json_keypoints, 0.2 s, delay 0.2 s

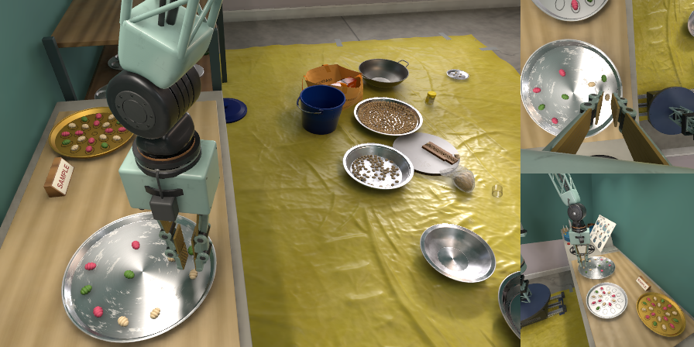R 376 615 72, 1 0 -100, -23 -97 0, 21. Camera -53 538 658, 73 -8 -68, -11 -99 0
{"arm": {"points": [374.4, 615.6, 191.6, 380.6, 635.5, 71.7, 371.0, 595.5, 71.6]}}

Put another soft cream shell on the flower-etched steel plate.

{"arm": {"points": [370.0, 614.9, 187.6, 374.7, 635.3, 67.7, 365.7, 595.1, 67.5]}}
